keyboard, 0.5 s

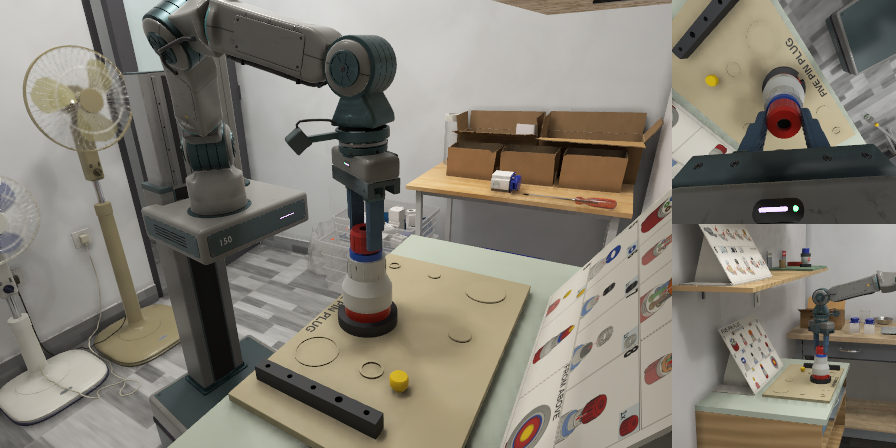R 29 236 534, 0 100 1, -40 -1 92, 42. Camera 394, -2 38 93, 100 6 0

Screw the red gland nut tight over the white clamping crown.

> e44 x11
